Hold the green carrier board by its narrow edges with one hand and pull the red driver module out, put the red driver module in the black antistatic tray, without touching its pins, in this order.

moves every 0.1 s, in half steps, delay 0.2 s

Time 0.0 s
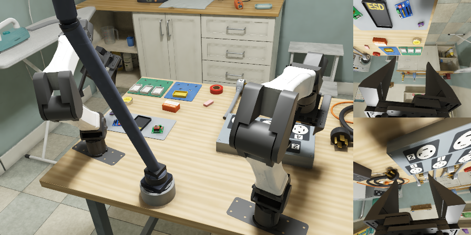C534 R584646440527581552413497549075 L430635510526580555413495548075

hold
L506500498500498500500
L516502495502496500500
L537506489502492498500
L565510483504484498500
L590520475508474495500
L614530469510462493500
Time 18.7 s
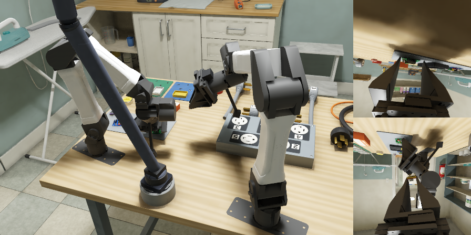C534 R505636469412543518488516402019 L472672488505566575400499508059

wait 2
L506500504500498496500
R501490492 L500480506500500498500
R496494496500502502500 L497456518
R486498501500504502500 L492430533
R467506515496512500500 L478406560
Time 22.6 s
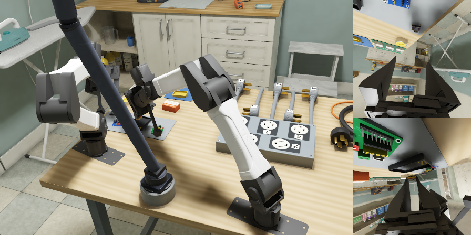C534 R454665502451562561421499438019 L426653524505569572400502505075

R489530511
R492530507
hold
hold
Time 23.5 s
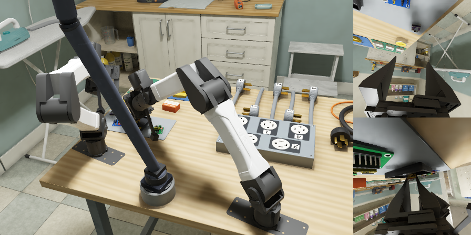C534 R452668504451560563420499440019 L426653524505569572400502505075

R502506498
hold
hold
R502506498
R502498498
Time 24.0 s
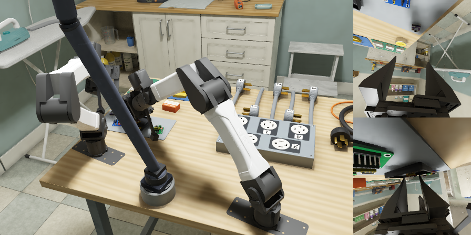C534 R452668504451560563420499440033 L426653524505569572400502505075

R502486498
R504462496
R507434491
R511402483
R514370477
R512346477
R510344479506502506540
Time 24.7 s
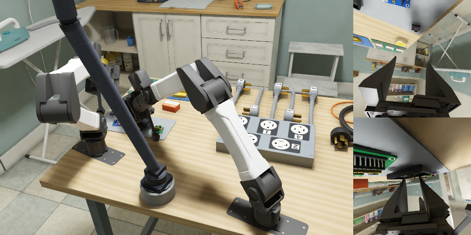C534 R454668502453563561420499440033 L426653524505569572400502505075

R509370481506502506540
R509408481502502502537
hold
R507472483
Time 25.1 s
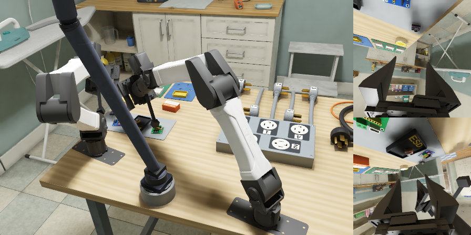C534 R455650501451559564420499440072 L426653525505569572400502505075

hold
hold
hold
hold
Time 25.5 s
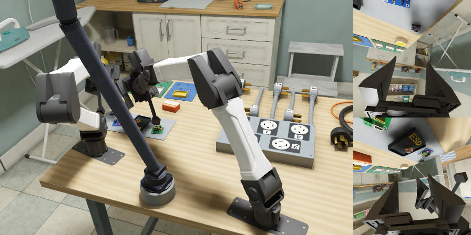C534 R457649499452562562420499440075 L426653525505569572400502505075

hold
hold
hold
hold
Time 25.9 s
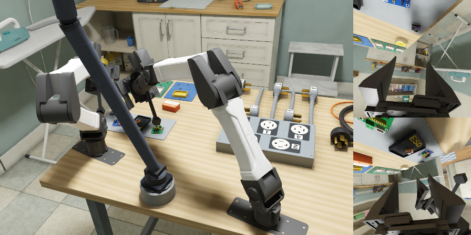C534 R457649499452562562420499440075 L426653525505569572400502505075

hold
hold
hold
hold
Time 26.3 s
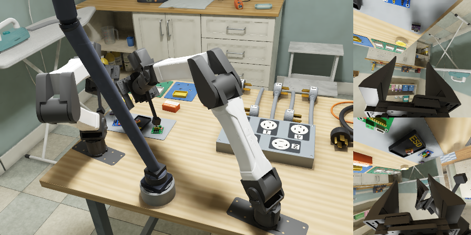C534 R457649499452562562420499440075 L426653525505569572400502505075

hold
hold
hold
hold
hold
hold
hold
hold
hold
hold
hold
hold
hold
hold
hold
hold
hold
hold
hold
hold
hold
hold
hold
hold
hold
hold
hold
hold
hold
hold
hold
hold
hold
hold
hold
hold
hold
hold
hold
hold
hold
hold
hold
R496468498504502504500
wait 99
done
